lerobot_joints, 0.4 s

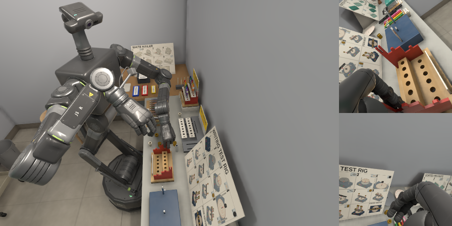R joints 91 68 -54 127 72 -104 72, 397 -303 466, 11 7 -99, 93 -35 7, 13, tips 15 33 124, 24 61 125, 7 61 125, -10 40 66, -21 39 60. L joints 54 19 -83 100 42 -53 22, 385 -87 98, 2 -3 -100, -48 88 -4, 1, tips 14 -37 125, 24 -51 126, 6 -54 125, -10 -43 56, -22 -41 51. Torso joints 385. Base. Camera 599 -689 928, -21 71 -67, 97 25 -4
{"right_j1.pos": 90.7, "right_j2.pos": 68.4, "right_j3.pos": -53.8, "right_j4.pos": 127.1, "right_j5.pos": 72.3, "right_j6.pos": -103.9, "right_j7.pos": 71.7, "right_grip.pos": 13, "right_thumb_x.pos": 15.1, "right_thumb_y.pos": 33.1, "right_thumb_z.pos": 124.5, "right_index_x.pos": 23.8, "right_index_y.pos": 60.8, "right_index_z.pos": 125.2, "right_middle_x.pos": 6.6, "right_middle_y.pos": 61.0, "right_middle_z.pos": 125.4, "right_ring_x.pos": -9.7, "right_ring_y.pos": 40.2, "right_ring_z.pos": 65.8, "right_little_x.pos": -21.1, "right_little_y.pos": 38.7, "right_little_z.pos": 59.7, "left_j1.pos": 53.9, "left_j2.pos": 19.3, "left_j3.pos": -83.3, "left_j4.pos": 99.8, "left_j5.pos": 41.7, "left_j6.pos": -52.7, "left_j7.pos": 21.6, "left_grip.pos": 1, "left_thumb_x.pos": 14.1, "left_thumb_y.pos": -37.0, "left_thumb_z.pos": 124.6, "left_index_x.pos": 23.7, "left_index_y.pos": -51.0, "left_index_z.pos": 125.8, "left_middle_x.pos": 5.9, "left_middle_y.pos": -54.3, "left_middle_z.pos": 124.9, "left_ring_x.pos": -10.5, "left_ring_y.pos": -42.8, "left_ring_z.pos": 55.8, "left_little_x.pos": -21.8, "left_little_y.pos": -41.4, "left_little_z.pos": 51.1, "t1.pos": 385.3, "forward.pos": 0.0, "left.pos": 0.0, "turn_left.pos": 0.0}

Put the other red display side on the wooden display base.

{"right_j1.pos": 90.7, "right_j2.pos": 68.4, "right_j3.pos": -53.7, "right_j4.pos": 127.1, "right_j5.pos": 72.3, "right_j6.pos": -103.9, "right_j7.pos": 71.6, "right_grip.pos": 13, "right_thumb_x.pos": 15.1, "right_thumb_y.pos": 33.1, "right_thumb_z.pos": 124.5, "right_index_x.pos": 23.7, "right_index_y.pos": 60.3, "right_index_z.pos": 125.2, "right_middle_x.pos": 6.6, "right_middle_y.pos": 61.0, "right_middle_z.pos": 125.4, "right_ring_x.pos": -9.8, "right_ring_y.pos": 40.3, "right_ring_z.pos": 65.7, "right_little_x.pos": -20.9, "right_little_y.pos": 38.6, "right_little_z.pos": 59.8, "left_j1.pos": 54.0, "left_j2.pos": 19.5, "left_j3.pos": -83.0, "left_j4.pos": 97.6, "left_j5.pos": 45.2, "left_j6.pos": -50.5, "left_j7.pos": 19.2, "left_grip.pos": 0, "left_thumb_x.pos": 17.8, "left_thumb_y.pos": -48.9, "left_thumb_z.pos": 120.8, "left_index_x.pos": 23.4, "left_index_y.pos": -49.8, "left_index_z.pos": 124.7, "left_middle_x.pos": 5.7, "left_middle_y.pos": -50.2, "left_middle_z.pos": 123.0, "left_ring_x.pos": -10.7, "left_ring_y.pos": -43.1, "left_ring_z.pos": 55.3, "left_little_x.pos": -21.0, "left_little_y.pos": -40.5, "left_little_z.pos": 51.8, "t1.pos": 385.3, "forward.pos": -0.1, "left.pos": -0.1, "turn_left.pos": 0.0}
